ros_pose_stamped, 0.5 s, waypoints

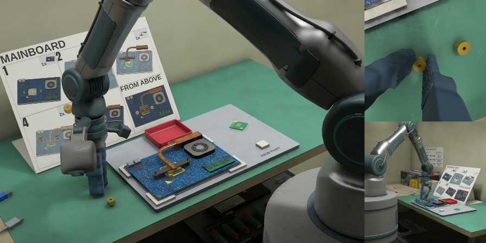R 414 412 15, -16 5 -99, -94 30 16, 16. Camera -554 439 710, 85 -20 -49, -26 -96 -5
pose: {position: {x: 0.4144, y: 0.4123, z: 0.0146}, orientation: {x: 0.587, y: -0.805, z: -0.067, w: 0.048}}
gripper: {position: 0.0162}

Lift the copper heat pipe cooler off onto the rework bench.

pose: {position: {x: 0.4143, y: 0.4122, z: 0.0140}, orientation: {x: 0.583, y: -0.808, z: -0.067, w: 0.048}}
gripper: {position: 0.0273}
